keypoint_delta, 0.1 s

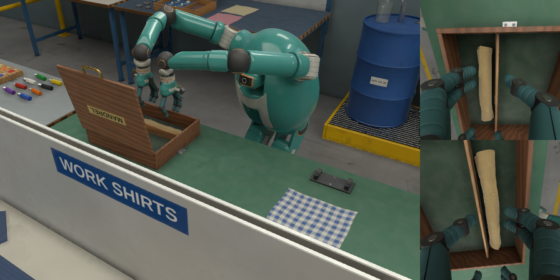R -296 842 1578, 1 100 2, 59 -2 80, 42, tips 0 -30 145, 12 29 146, -12 29 147. L -182 843 1489, 1 100 1, -60 2 -80, 42, tips 0 30 145, 12 -29 146, -12 -29 147. Base. Camera 983, -1 56 83, 100 2 0

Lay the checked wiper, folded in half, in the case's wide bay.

R519499463495499501502501495t500500500i500500500m500500500 L520498447496500503503500497t500500501i500500500m500500500 B500500500
